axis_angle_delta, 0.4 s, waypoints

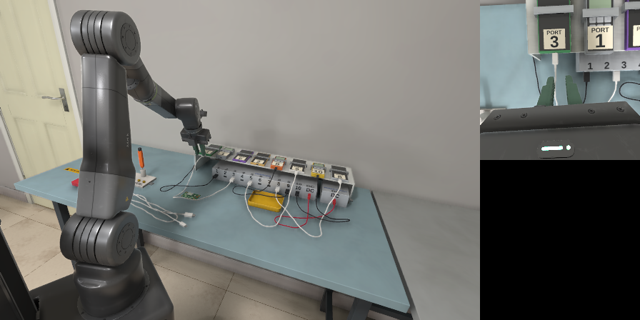R 484 323 131, 33 25 -91, 60 -80 0, 19. Base. Camera 44 -508 505, 57 72 -40, 80 -60 5

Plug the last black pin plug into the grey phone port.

position: -3.0 6.8 -7.2; rotation: -0.51 0.63 0.59 5.4
base: 0.0 0.0 0.0
